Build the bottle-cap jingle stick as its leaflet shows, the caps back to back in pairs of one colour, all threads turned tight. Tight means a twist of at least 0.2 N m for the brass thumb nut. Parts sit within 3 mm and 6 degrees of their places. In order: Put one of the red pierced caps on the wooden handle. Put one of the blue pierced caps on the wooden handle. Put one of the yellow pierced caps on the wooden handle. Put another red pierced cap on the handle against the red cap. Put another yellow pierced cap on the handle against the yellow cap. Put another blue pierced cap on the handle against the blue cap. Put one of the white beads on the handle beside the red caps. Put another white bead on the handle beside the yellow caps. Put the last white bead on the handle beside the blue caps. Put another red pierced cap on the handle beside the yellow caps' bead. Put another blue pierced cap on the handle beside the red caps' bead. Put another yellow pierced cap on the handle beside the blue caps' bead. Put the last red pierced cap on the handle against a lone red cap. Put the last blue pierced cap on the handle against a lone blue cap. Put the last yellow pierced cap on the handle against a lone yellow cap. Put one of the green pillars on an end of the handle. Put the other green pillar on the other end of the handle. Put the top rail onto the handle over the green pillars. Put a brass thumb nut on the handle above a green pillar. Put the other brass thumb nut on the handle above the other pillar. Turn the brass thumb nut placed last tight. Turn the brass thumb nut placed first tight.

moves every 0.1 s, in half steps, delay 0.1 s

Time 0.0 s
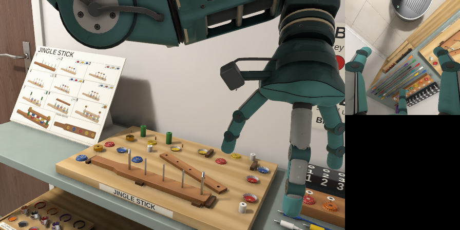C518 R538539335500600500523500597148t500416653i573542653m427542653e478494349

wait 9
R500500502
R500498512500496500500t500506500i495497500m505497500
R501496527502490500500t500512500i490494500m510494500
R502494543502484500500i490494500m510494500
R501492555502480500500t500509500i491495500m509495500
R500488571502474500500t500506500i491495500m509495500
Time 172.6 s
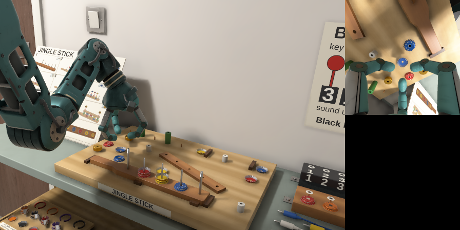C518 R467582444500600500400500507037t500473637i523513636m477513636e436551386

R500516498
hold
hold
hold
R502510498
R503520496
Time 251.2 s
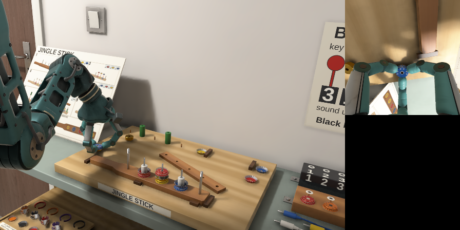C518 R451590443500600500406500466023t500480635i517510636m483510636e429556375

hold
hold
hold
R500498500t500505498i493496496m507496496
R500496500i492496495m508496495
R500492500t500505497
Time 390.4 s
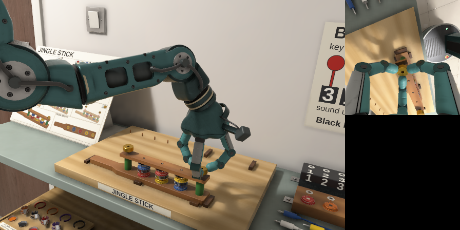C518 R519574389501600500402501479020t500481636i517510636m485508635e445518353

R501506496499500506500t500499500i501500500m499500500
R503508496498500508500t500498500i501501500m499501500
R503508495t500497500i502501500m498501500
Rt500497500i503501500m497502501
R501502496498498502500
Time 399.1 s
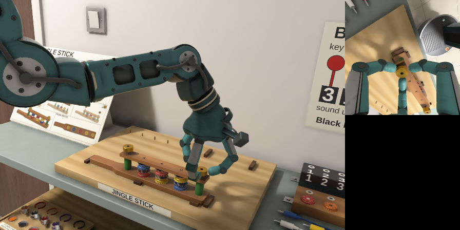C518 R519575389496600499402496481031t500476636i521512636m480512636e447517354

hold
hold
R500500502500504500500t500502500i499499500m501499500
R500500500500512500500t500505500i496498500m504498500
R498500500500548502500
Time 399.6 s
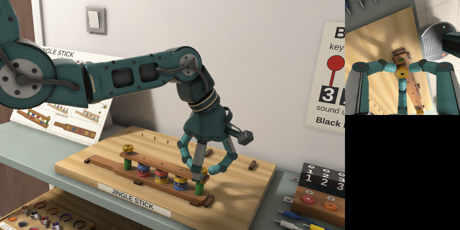C518 R519575389496600499402496482028t500478636i520511636m481511636e447517354

R498500500500584502500t500504500i496498500m504498500
R500500500500604500500t500499500i496498500m504498500
R502500500500612500500i496498500m500500501
R502500500498614500500t500501499i498499499m502499499
R502500500498614500500t500506497i495497496m507496495
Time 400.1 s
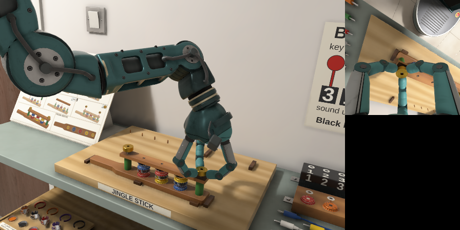C518 R519575389496600503425495566023t500479637i515509637m482510637e453512362

R502500500500614500500t500509495i490494492m512493491
R502500500500614500500t500509495i489494492m513493491
R502498500500614500500
R500498500500614500500
R500498500500614502500
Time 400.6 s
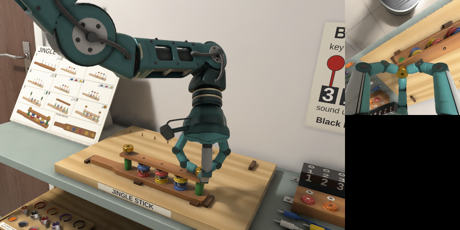C518 R519576389501600505519495598019t500481636i515509636m484509636e468501369

R500498500500612502500
R500498500500612500500
R500498500500614500500
R500498498500614500500
R500498498502614500500
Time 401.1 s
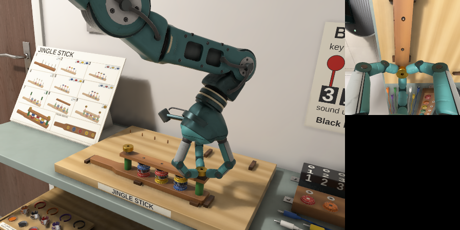C518 R520576389504600501594496534019t500481636i515509636m484509636e478492367

R500500500502614500500
R500500500500614500500
R500500500500612500500
R498498500500612500500
R498498500500614498500m511495493
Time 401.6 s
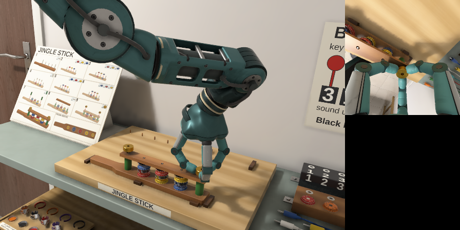C518 R520576389503600497577496437019t500481636i515509636m484509636e471503357

R498500500500614498500
R498500500500614500500
R498500500500612500500m512495493
R498500500500614500500m512495493
R498500500500614498500m512495493
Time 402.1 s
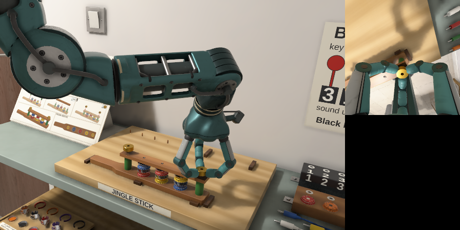C518 R519576388499600495485495401019t500481636i515509636m484509636e455514352

R498498500500612498500m512495493
R500498500500606498500m512495493
R502498502500568498500m512495493
R500500502500526500500m512495493
R500500500m512495493
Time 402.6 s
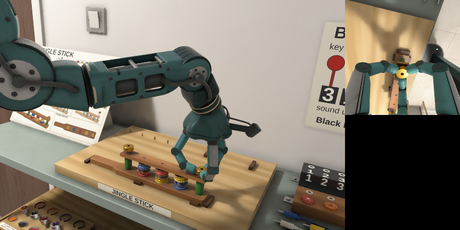C518 R519575389497600497424496435019t500481636i515509636m484509636e448517352

Rt500505497i493497496m508498496
Ri493497496m508498496
Rt500504498i494497497m506498497
R498498500500496500500t500501499i498499499m503499499
R498498500500486500500t500499500i500500499m500500499
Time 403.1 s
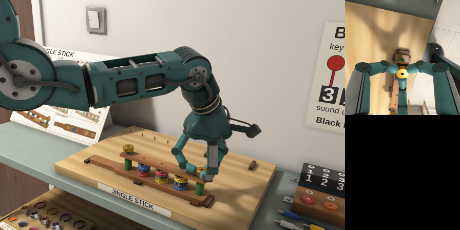C518 R519575389497600497425496434020t500481636i515509636m484509637e448517352

R498500500500452500500i501500499m499500499
R500500500500418500500t500499499i501501499m499501499
R500500500500396500500t500498500i502501500m498501500
R500500500500388500500t500496499i502501499m497502500
R500500500500386500500i502501499
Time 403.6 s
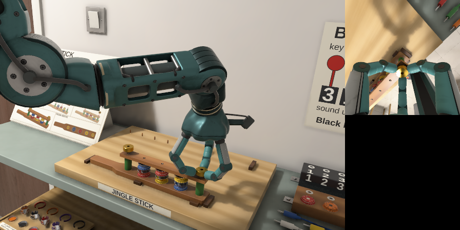C518 R519576388500600495487495401026t500478636i518510636m482511636e455514352

R502500500500386500500t500498500i502501500m498501500
R502500500500386502500
R502498500500386502500t500501501
R502498500500388500500
R500498502500388500500
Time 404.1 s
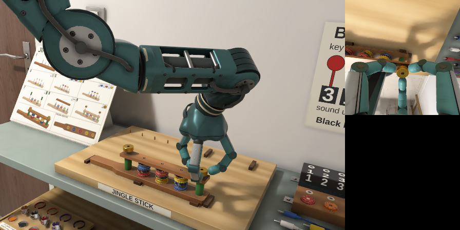C518 R520575388504600497578495438030t500476636i520511636m480512636e470504357

R498500502500386502500
R500498502500386502500
R500498502500386500500
R500500502500386500500
R500500502500388500500
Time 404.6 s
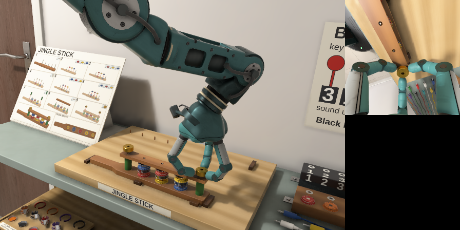C518 R520576389504600502593495536030t500477636i520511636m480512636e478493367

R500498502500386500500
R498500500500386500500
R498500500498386500500
R498500500498388500500
R498500500500388500500
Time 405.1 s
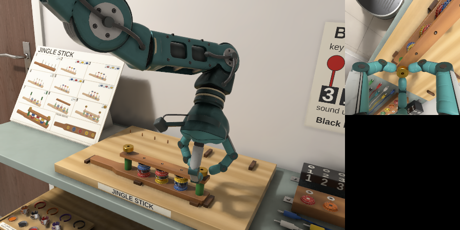C518 R520575389501600505517495598030t500477636i520511636m480512636e468501369

R498500500500388500500
R498500500500386500500
R498500500500386500500
R498500498500386498500
R498500498500388498500
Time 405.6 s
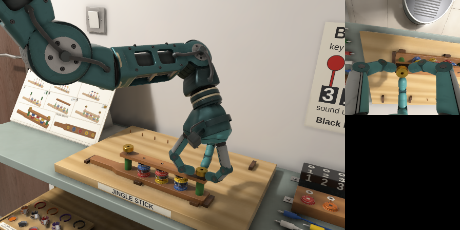C518 R519575389496600503424495564030t500477636i520511636m480512636e453512362

R498502500500388500500
R500500500500388500500
R502500498500394498500
R502500498500432498500
R500500498500474498500
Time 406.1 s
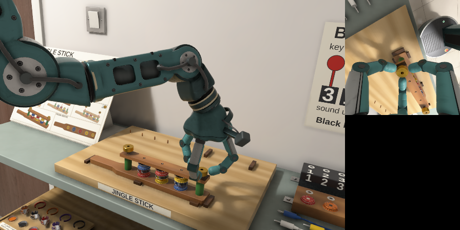C518 R519575389496600499402495480030t500477636i520511636m480512636e447517354

hold
hold
R500500500500504500500t500503500i498499500m502499500
R500500500500514500500t500505500i496498500m504498500
R500500500500548502500t500505500
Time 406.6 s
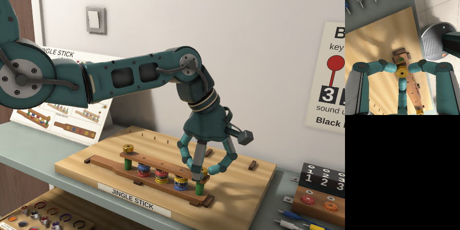C518 R519575389496600499402496483026t500479636i519511636m481511636e446517354

R498500500500584502500t500504500i496498500m504498500
R500500500500604500500t500499500i499499500m501500500
R500502502500610500500t500502498i496498497m504498497
R500502502500614500500t500505495i492495494m508495494
R500500500498614500500t500509494i489493492m512493492
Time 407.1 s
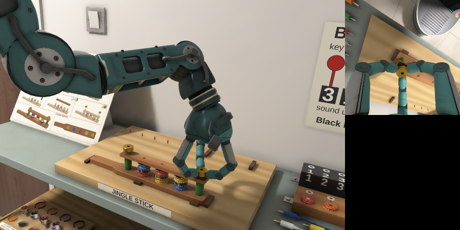C518 R519576389496600504425495566021t500481636i516509635m484509636e453512362

R500498500498614500500m510494493
R500498502500614500500
R500498500500612500500
R500498500500612502500
R500498500500614502500t500507496
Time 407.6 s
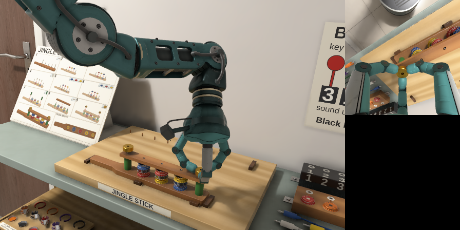C518 R520576389501600505518495598020t500481635i516509635m485509635e468501369

R500498500500614500500
R498498500500612500500
R498498500500614500500
R498498500500614500500
R498498500500612500500
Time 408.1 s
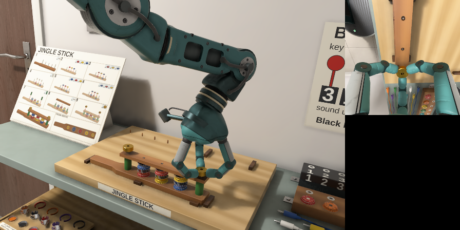C518 R520576389505600501594495534020t500481635i516509635m485509635e478493367

R500500500500614500500
R500500500502614500500
R500498500502614500500
R498498500500614500500
R498498500500614500500
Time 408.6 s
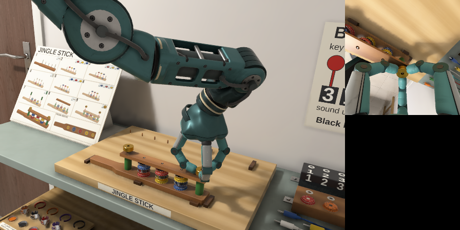C518 R520576389504600497577495437020t500481635i516509635m485509635e470503357

R498500500500614500500
R498500500502612500500
R498500500500612500500
R500500500500614500500
R500498500500614498500
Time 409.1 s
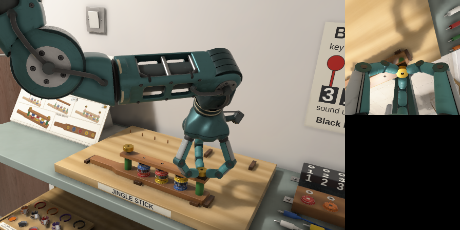C518 R519576388499600495485495401020t500481635i516509635m485509635e455514352

R498498500500614498500i490493493m509494494
R500498500500606498500i490493493m509494494
R500498502502566498500i490493493m509494494
R500498502500524500500i490493493m509494494
Rt500506497i492494494m507495495
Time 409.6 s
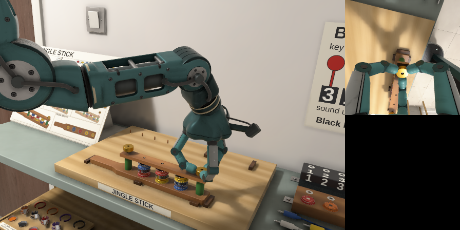C518 R519575389497600497424496435020t500481635i516509635m485509635e448517352

R500500500500500500500t500504498i494494496m505496497
Ri494494496m506496497
Ri494494495m506496496
Rt500504498i495496496m504497497
R500498500500498500500t500501499i498498499m501499499
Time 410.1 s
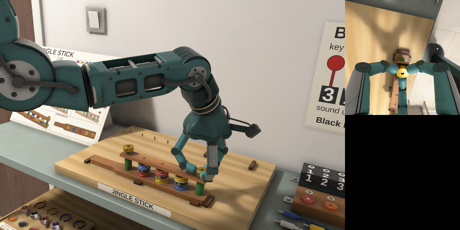C518 R519576389497600497424496435020t500481636i516509635m485509636e447517352

R500498500500488500500t500499500i501500500m499500500
R500500500500452502500m499501500
R498500500500416502500t500498500i502501500m499501500
R500500500500394500500t500497500m498501500
R500500500500388500500t500497500i502501500m498501500
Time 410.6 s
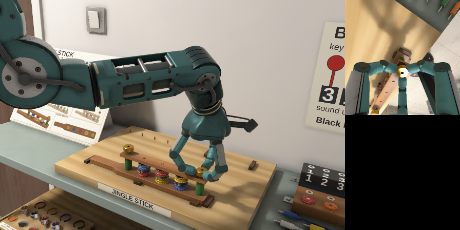C518 R519575388498600495467495406025t500478636i518511636m483510636e453515351

R502500500500386500500t500498499i502501499
R502500500502386500500i501501499
R502500500502386500500t500499500m498501500
R500498500500386500500t500500501i501500501
R500498500500386500500
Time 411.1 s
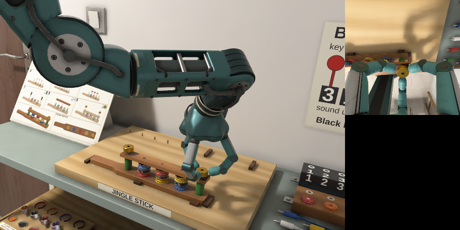C518 R519576388503600497564495424030t500476636i520511635m480511636e467506356

R500498500500388500500
R500500502500388500500
R500500502500386500500
R500498502500386502500
R500498502498388500500
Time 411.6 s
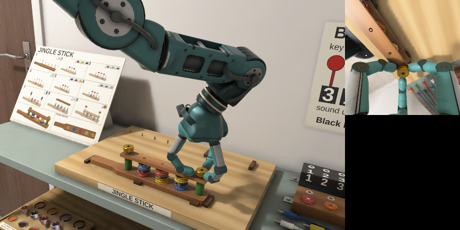C518 R520576388504600501599495516030t500476636i520512636m480512636e478494365

R500498502500388500500
R498500502500386500500
R500500500500386500500
R498500500498386500500
R498500500498386500500
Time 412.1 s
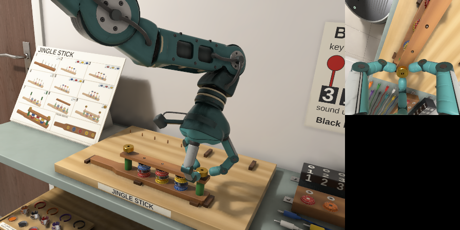C518 R520575389501600505536495593030t500476636i520512636m480512636e471498370

R498500500500388500500
R500500500500388498500
R498500500500386498500
R498500500500386500500
R498500500500386500500
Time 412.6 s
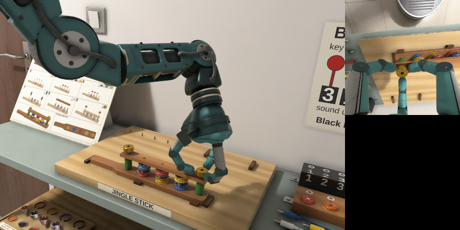C518 R519575389497600504438495579030t500476636i520512636m480512636e456510364

R498500500500388498500
R498502498500388498500
R500500498500388500500
R500500498500394500500
R502500498500432498500
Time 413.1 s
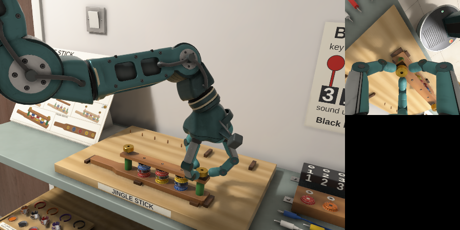C518 R519575389495600499401495490030t500476636i520512636m480512636e447517355

R502500498500474498500
R500500500
hold
hold
hold
R500500500500504500500t500505500i496497500m504498500
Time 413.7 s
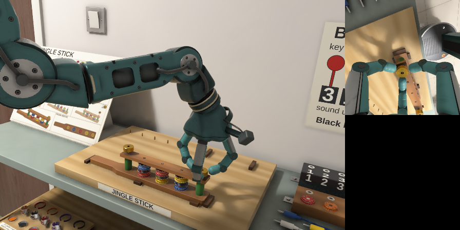C518 R519575389496600499402496478030t500476636i520512636m480512636e447517354

R500500500500514500500
R498500500500548500500t500505500
R498500500500578500500t500501500i496497500m504498500
R500500500500574500500t500499500i499500500m504498500
R500500500500554500500m501500500
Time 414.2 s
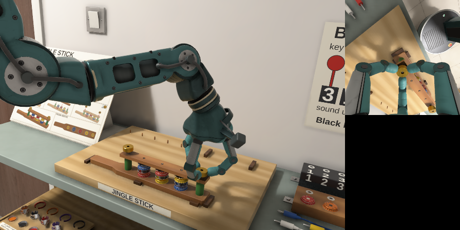C518 R519575389496600501401496517022t500480637i517510637m484510637e448516357

R500500500500542500500t500504497i495497496m504498497
R500500500498538500500t500507496i491495494m507496494
R500500500500536500500t500507496m508495494
R500498500500542500500t500507496i492495495
R500498500500568502500i492495495
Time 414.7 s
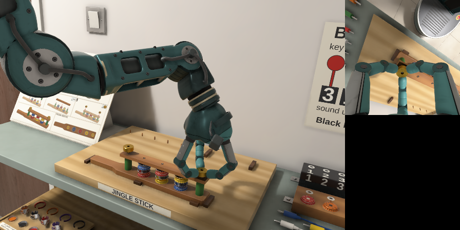C518 R519575389497600503415496552020t500481636i516509636m485509636e452514360

R500500502500596502500m508495495
R500500502500610500500t500507496i491494494m508495495
R500498500500612500500t500508495i490493493m509494493
R500498500500612500500t500509495i489493492m511493493
R500498500500614500500i489493492m511493493
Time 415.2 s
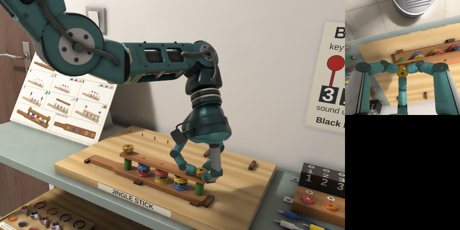C518 R519576389500600505487495599020t500481636i516509636m485509636e465504368

R500498500500614502500i489493492m511493493
R500498500500614502500i489493492m511493492
R500498500500614500500
R498500500500612500500
R498498500500614500500
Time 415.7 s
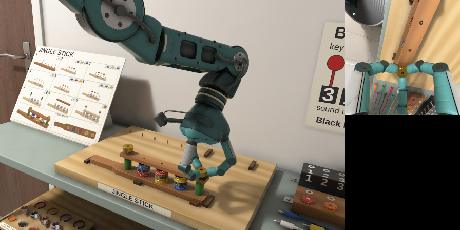C518 R520576389504600503579495561020t500481636i516509636m485509636e478493369

R498498500500614500500
R500500500500614500500
R500500500502612500500
R500500500502612498500
R498500500500614500500i489492492m510493492
